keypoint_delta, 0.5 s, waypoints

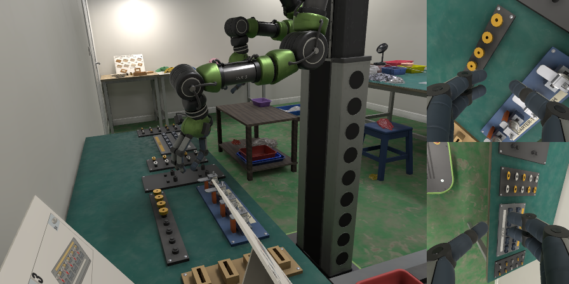R 52 201 1297, -42 88 -22, -78 -48 -40, 26, tips 0 -22 145, 12 21 147, -12 21 147. L -92 336 818, -30 95 -13, 67 30 68, 30, tips 0 24 145, 12 -23 147, -12 -23 146. Base. Camera 450, -2 31 95, 100 6 0

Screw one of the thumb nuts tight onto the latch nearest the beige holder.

R500500500496498498503502501i500500500m500500500 L431526454524499531613525511t500500500i500500500m500500500 B500500500
